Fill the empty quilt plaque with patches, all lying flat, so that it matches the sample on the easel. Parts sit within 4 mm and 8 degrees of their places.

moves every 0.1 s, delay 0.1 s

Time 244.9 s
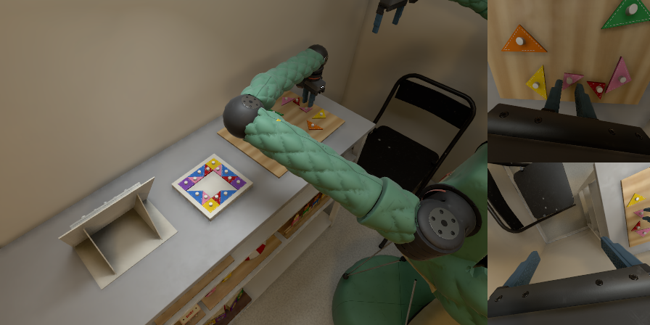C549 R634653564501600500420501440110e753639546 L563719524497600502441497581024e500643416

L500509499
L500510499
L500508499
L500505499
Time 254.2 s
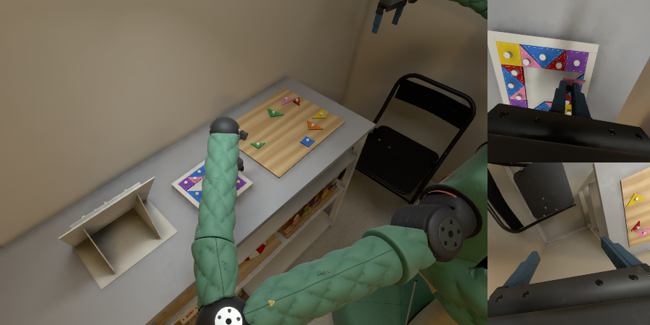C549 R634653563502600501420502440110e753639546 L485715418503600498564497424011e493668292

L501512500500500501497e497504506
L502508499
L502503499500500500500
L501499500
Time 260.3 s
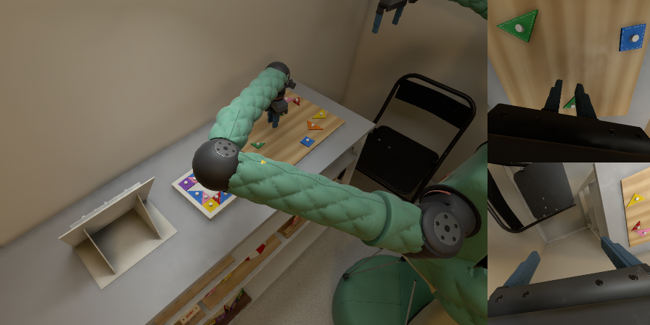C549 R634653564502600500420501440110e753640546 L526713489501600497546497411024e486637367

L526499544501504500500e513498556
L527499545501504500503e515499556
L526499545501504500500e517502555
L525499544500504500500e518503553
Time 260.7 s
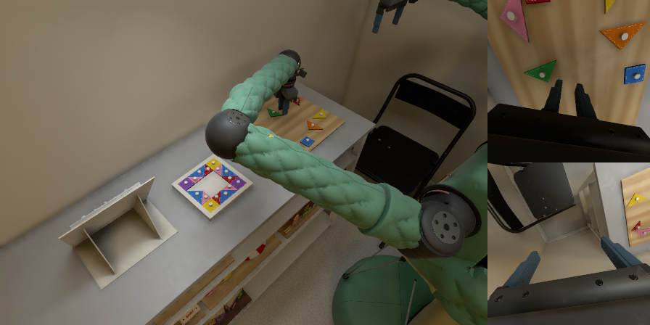C549 R634654564501600500420501440110e753640546 L536713507501600497541496409027e492634389

L525498542501504500497e519504551
L523498538501504500500e518505545
L521499534501504500500e518506541
L518499529501503500500e517506537
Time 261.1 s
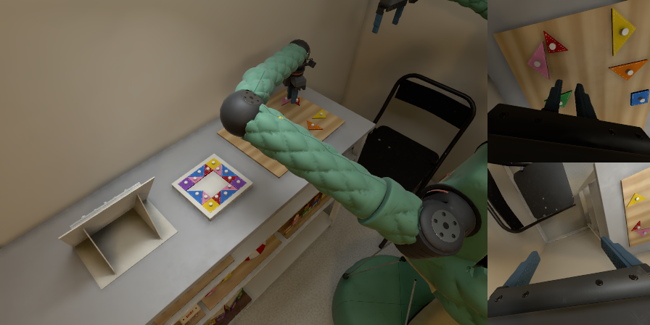C549 R634654564501600500420501440110e753639546 L546713525501600497536496407024e499634408

L516499525501502500500
L513499521500502500500
L509504516500502500500
L507508511
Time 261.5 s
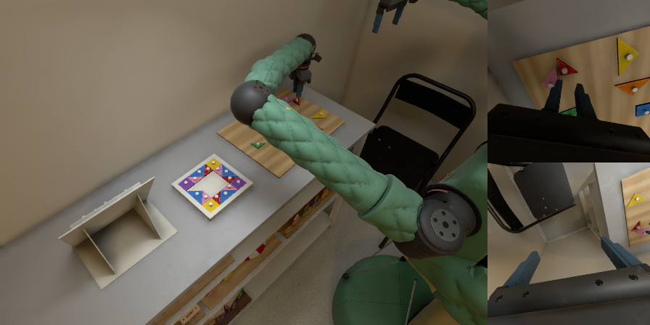C549 R634654564501600500420501440110e753639546 L553713535501600496532496405024e505635419

L504513506
L502515502
L500514500
L500510499e502509507
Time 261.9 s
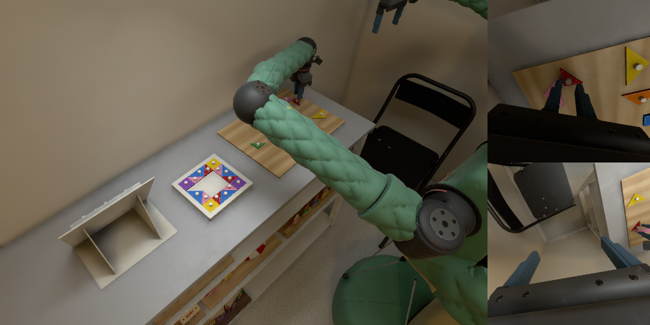C549 R634653564501600500420501440110e753639546 L554719538501600497532496405024e506638423

L500509499e502508507
L500509499e501509507
L500507498e501509507
L500505498e501509506
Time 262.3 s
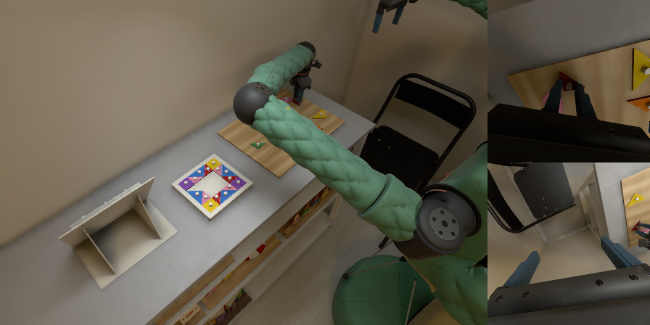C549 R634653564501600500420501440110e753639546 L554724539501600497532497405024e506639424

Le501508506
hold
hold
L500499498500500500496
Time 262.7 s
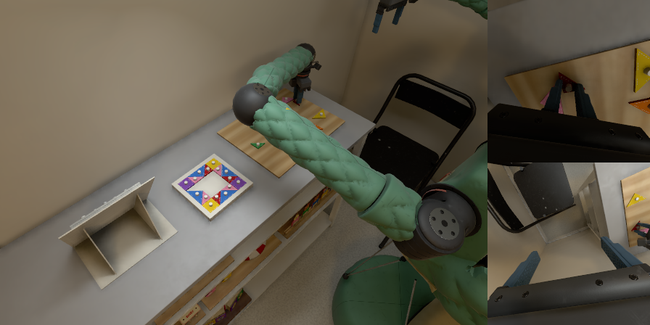C549 R634653564501600500420501440110e753639546 L554725538501600497532497405024e506640425

hold
hold
L500499499500500500496
hold
L500498499501501500496
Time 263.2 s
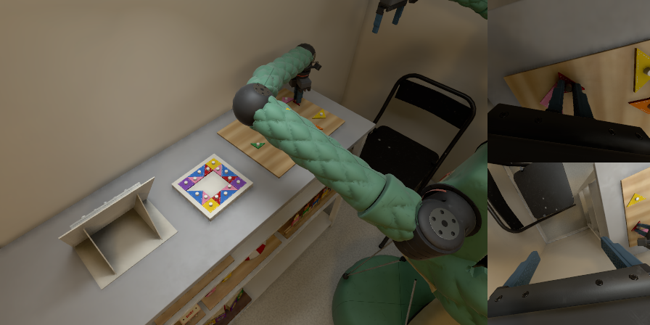C549 R634654564501600500420501440110e753639546 L554725538501600497532497405017e506640425

hold
L500498498500500500497
L500499499
L500499499500500500497
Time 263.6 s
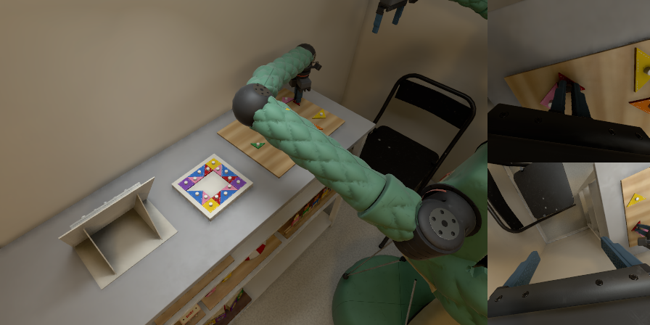C549 R634653564501600500420501440110e753639546 L554725538501600497531497405011e506640424

hold
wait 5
L498500498
hold
hold
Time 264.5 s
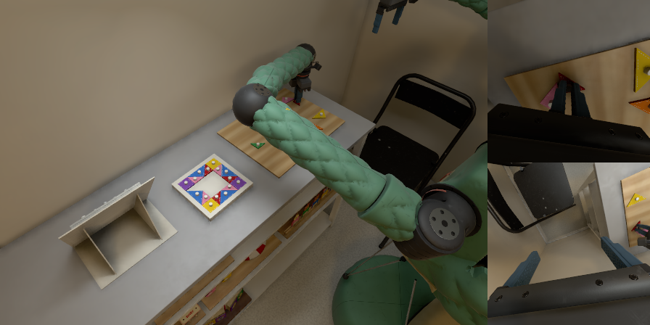C549 R634653564501600500420501440110e753639546 L554725538501600497531497405011e506640424

hold
L499494498
L499487498
L499478497
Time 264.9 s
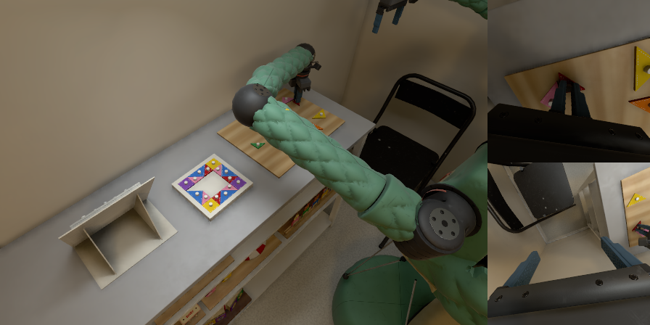C549 R634654564501600500420501440110e753639546 L554724538501600497531497405011e506640424

L499473496e503493500
L496475493500502499500e501493497
L493481490500503499500
L489490486500505500500
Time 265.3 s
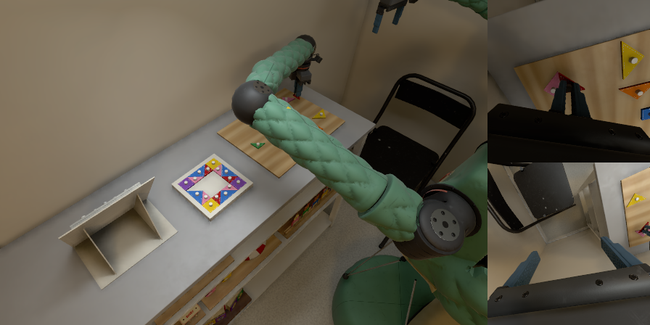C549 R634653564501600500420501440110e753639546 L552715536501600497530497405011e506636421

L486496483500506500500
L483499478500507500500
L480499474500508500500
L476498470500510500500e485506475
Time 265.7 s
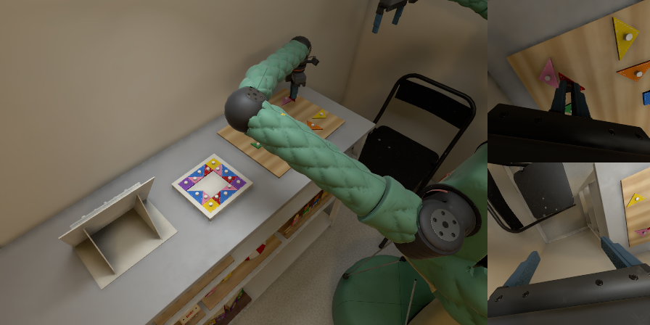C549 R634654564501600500420501440110e752639546 L547714529501600497521497402011e501636414

L474498467500512500500e485506472
L472498464500513500500e483508468
L469499461500513500500e482511464
L467499458499514500500e482511461
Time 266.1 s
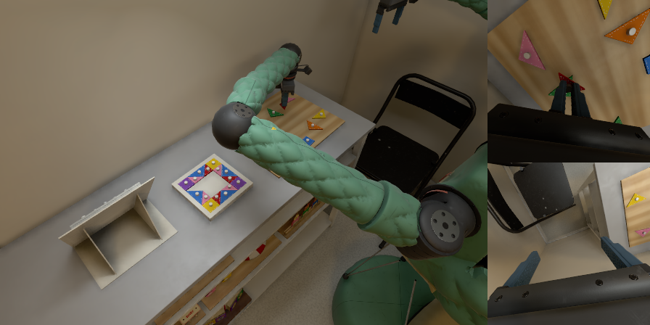C549 R634653564501600500420501440110e753640546 L536713516501600497504497400011e494637400

L466500457499515500500e484512460
L467498458500515500500e485512459
L467498458500515500500e487513458
L466497457500515500500e488512457
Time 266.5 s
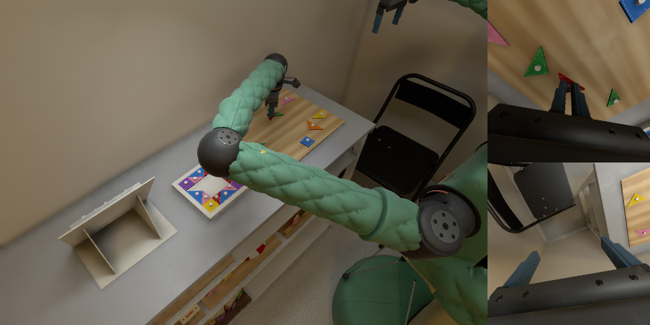C549 R634653564501600500420501440110e753640546 L522713499500600497483497401011e487641380

L466498456499515500500e490513457
L466497457499514500500e492513458
L467499458500514500500e494515459
L466499458500515500500e495515458
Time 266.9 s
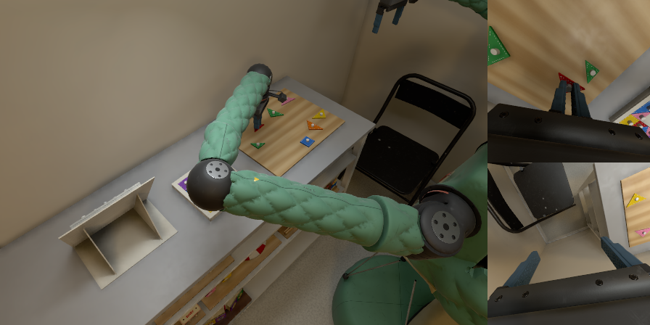C549 R634654563501600500420501440110e753640546 L506713479499600497460497408011e482647355

L467499458500515500500e497515460
L468499458499514500500e499514462
L466500457499515500500e500515461
L467499459500515500500e502515463
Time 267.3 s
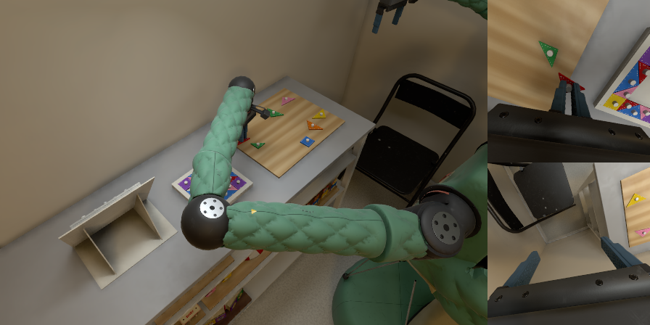C549 R634653563501600500420501440110e753640546 L494713464499600497444497417011e482651340

L467499458500515501500e503515463
L467499457500515501500e504516464
L467498458499514500500e505515466
L468500459499514500500e506515469
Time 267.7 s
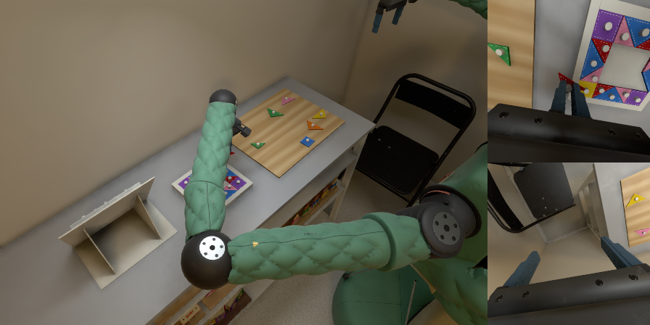C549 R634653563501600501420502440110e753639546 L480713447498600498427497432011e483658322

L469499460500514500500e507514471
L472497463500513501500
L474498466500511501500
L477498471499510500500
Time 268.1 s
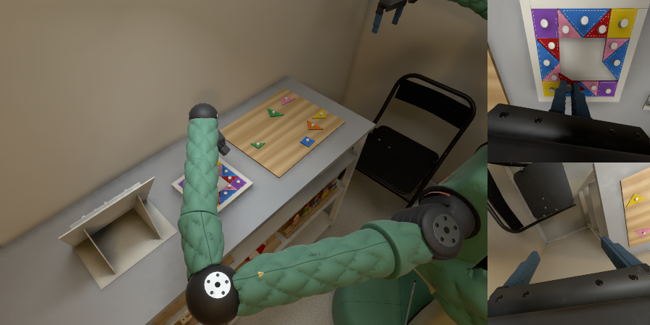C549 R634653563502600501420502440110e752640546 L467713431498600498415497447011e487664307

L480497476499509500500
L484498480500508500500
L487499482500506501500
L490503486500505501500
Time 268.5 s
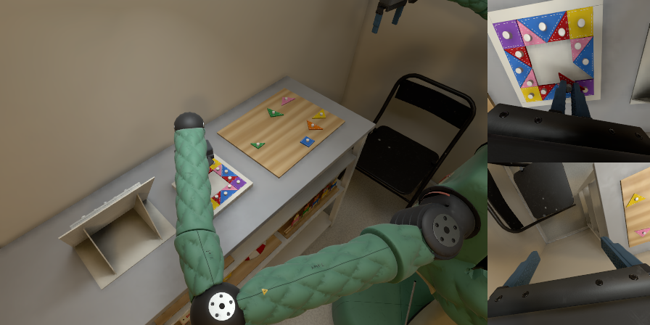C549 R634653563502600500420502440110e752640546 L459713421498600498409497458011e489669299

L493507490500504501500
L496511494
L499512496e499498502
L501510498
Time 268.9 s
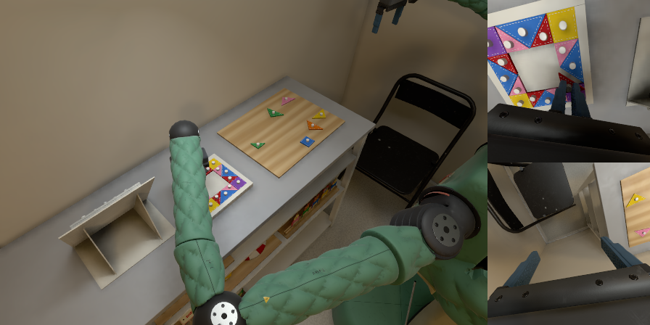C549 R634653563502600501420502440110e752640546 L455717417497600499408497462011e491671296

L501507499
L501504500
L501500500
hold
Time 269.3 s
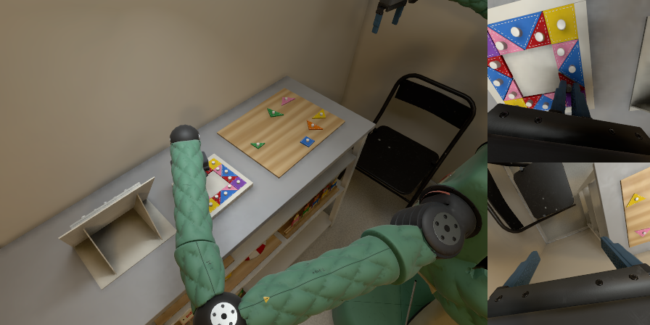C549 R634653563502600501420502440110e753639546 L455721417497600499408497462011e491671295

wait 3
L502497501
hold
hold
L502498500
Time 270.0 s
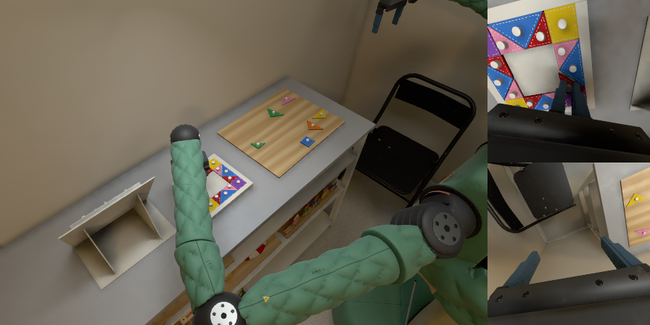C549 R634653563502600501420502440110e753639546 L456720417497600499408497462011e491671295

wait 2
L502499500500501500500
L502501500
L502502500
L502503499
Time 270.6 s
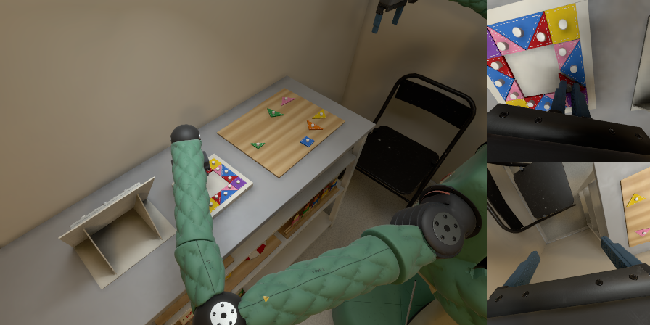C549 R634653563502600501420502440110e753639546 L456721418497600499407497462011e491671295

L501502499
L501501500
L501500500
hold
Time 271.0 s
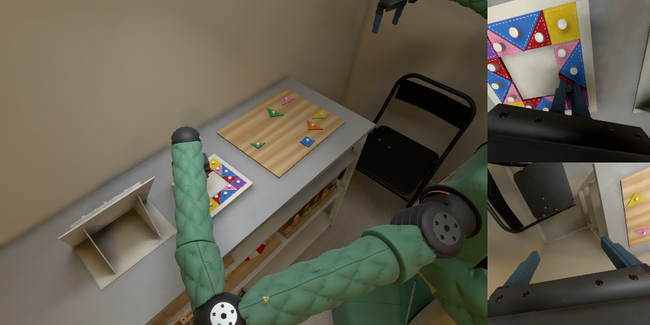C549 R634653563502600501420502440110e753639546 L456723417497600498407497462011e491672295

hold
hold
L500498499
L500498499500499500500
L500498499
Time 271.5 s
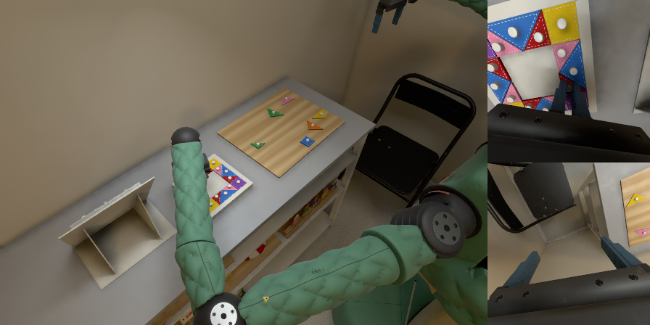C549 R634653563502600501420502440110e753639546 L456723417497600499407497462011e491672295

hold
hold
L501498500
hold
L501498500500500500508
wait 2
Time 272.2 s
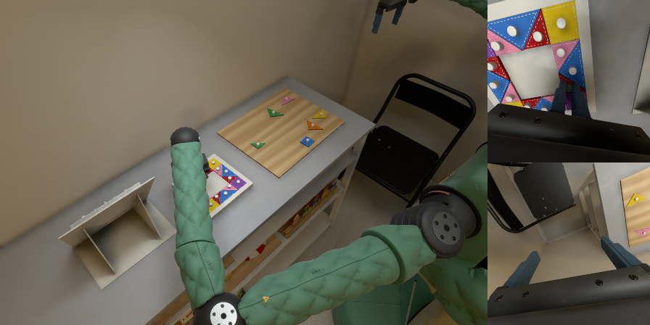C549 R634653563502600501420502440110e753639546 L456723417497600498408497462013e491672295

hold
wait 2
L501493500
L502488500
L503481501
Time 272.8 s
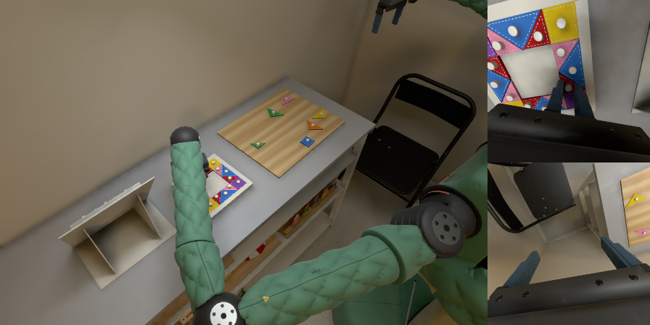C549 R634653563502600501420502440110e753639546 L455722417497600499408497462019e491672295

L504478502
L506480506500498500500
L509484511500496500500
L513491516499495500500
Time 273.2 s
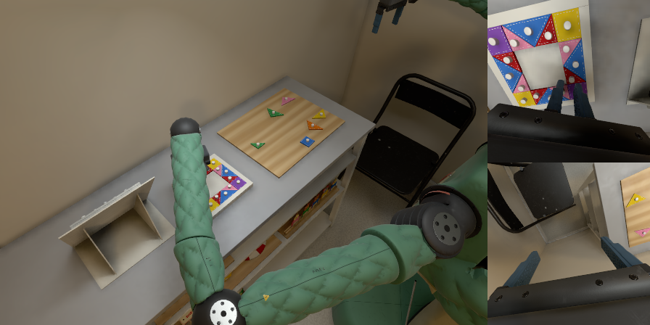C549 R634653563502600501420502440110e753639546 L457714419497600499408497460019e490670296

L517496521499494500504
L521499526500492500500e491486527
L524498531501491500500e491484529
L527497535500489500500
